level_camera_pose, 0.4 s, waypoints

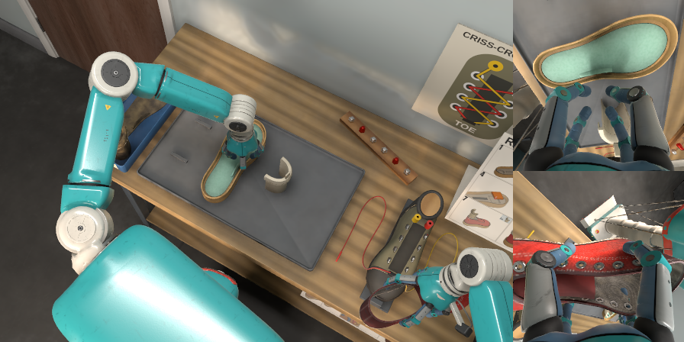R 335 1081 194, -36 93 -10, -83 -27 49, 93, tips 0 -50 124, 52 0 123, 0 56 124, -62 0 125. L -23 1221 599, 2 100 -1, -3 1 100, 34, tips 0 23 123, 23 0 123, 0 -24 123, -24 0 123. Base. Camera 1343, 1 91 41, 100 -1 0
R584770299464593490417473549093t500500500i500500500m500500500r500500500 L494805400502600499497501600034t500500500i500500500m500500500r500500500 B500500500

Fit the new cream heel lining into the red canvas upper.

R584770298464593490417473548078t500525496i455500488m500453491r549500495 L508794393500600499539501592034
